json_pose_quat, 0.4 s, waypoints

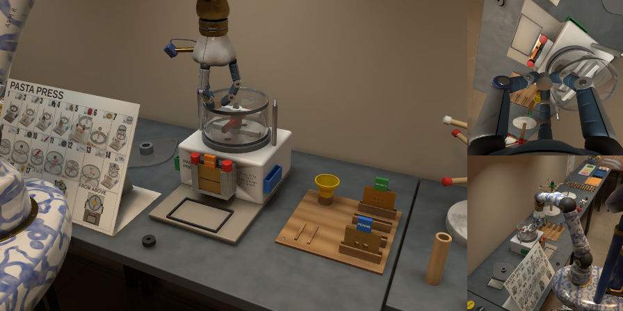R 420 -323 272, 1 2 -100, 97 -23 1, 20, tips 0 -18 145, 14 9 145, -16 9 145. Base. Camera -490 -583 654, 85 21 -48, 23 -97 -2
{"arm": {"position": [0.420, -0.323, 0.272], "rotation": [0.003, -0.784, -0.621, -0.012], "gripper": 0.020, "thumb": [0.000, -0.018, 0.145], "index": [0.014, 0.009, 0.145], "middle": [-0.016, 0.009, 0.145]}, "base": [0.000, 0.000, 0.000]}

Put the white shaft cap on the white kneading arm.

{"arm": {"position": [0.509, -0.342, 0.276], "rotation": [0.001, -0.784, -0.621, -0.018], "gripper": 0.005, "thumb": [0.000, 0.006, 0.131], "index": [-0.016, -0.011, 0.120], "middle": [0.014, -0.010, 0.122]}}
